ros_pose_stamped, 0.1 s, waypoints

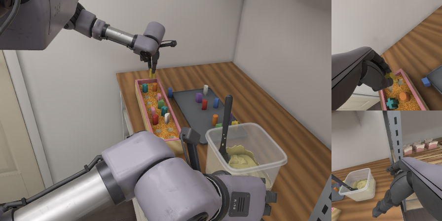R 393 -232 297, 4 73 -68, 99 -12 -7, 96, tips 15 -12 123, 26 105 124, 5 106 125, -16 106 122, -40 102 103. L 247 570 137, 0 0 -100, 19 -98 0, 10, tips 14 -32 125, 21 -57 125, 5 -56 125, -12 -43 56, -28 -40 51. Base. Camera 255 -588 698, 4 83 -56, 100 -3 3
right_pose: {position: {x: 0.3929, y: -0.2324, z: 0.2968}, orientation: {x: -0.696, y: -0.596, z: -0.277, w: 0.289}}
right_gripper: {position: 0.0960}
right_thumb: {thumb_x: 0.0151, thumb_y: -0.0121, thumb_z: 0.1231}
right_index: {index_x: 0.0259, index_y: 0.1054, index_z: 0.1244}
right_middle: {middle_x: 0.0050, middle_y: 0.1063, middle_z: 0.1253}
right_ring: {ring_x: -0.0161, ring_y: 0.1062, ring_z: 0.1217}
right_little: {little_x: -0.0397, little_y: 0.1020, little_z: 0.1032}
left_pose: {position: {x: 0.2470, y: 0.5703, z: 0.1366}, orientation: {x: -0.995, y: -0.096, z: -0.001, w: 0.002}}
left_gripper: {position: 0.0099}
left_thumb: {thumb_x: 0.0144, thumb_y: -0.0318, thumb_z: 0.1245}
left_index: {index_x: 0.0213, index_y: -0.0571, index_z: 0.1253}
left_middle: {middle_x: 0.0050, middle_y: -0.0562, middle_z: 0.1255}
left_ring: {ring_x: -0.0117, ring_y: -0.0426, ring_z: 0.0560}
left_little: {little_x: -0.0277, little_y: -0.0399, little_z: 0.0513}
base: {forward: 0.0000, left: 0.0000, turn_left: 0.000}

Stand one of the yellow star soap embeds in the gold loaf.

right_pose: {position: {x: 0.3930, y: -0.2327, z: 0.2961}, orientation: {x: -0.696, y: -0.599, z: -0.275, w: 0.284}}
right_thumb: {thumb_x: 0.0150, thumb_y: -0.0120, thumb_z: 0.1231}
left_pose: {position: {x: 0.2471, y: 0.5702, z: 0.1268}, orientation: {x: -0.996, y: -0.091, z: 0.001, w: 0.000}}
left_gripper: {position: 0.0000}
left_thumb: {thumb_x: 0.0149, thumb_y: -0.0409, thumb_z: 0.1223}
left_index: {index_x: 0.0209, index_y: -0.0525, index_z: 0.1235}
left_middle: {middle_x: 0.0050, middle_y: -0.0513, middle_z: 0.1233}
left_ring: {ring_x: -0.0115, ring_y: -0.0416, ring_z: 0.0562}
left_little: {little_x: -0.0273, little_y: -0.0392, little_z: 0.0518}
base: {forward: -0.0002, left: 0.0000, turn_left: 0.000}
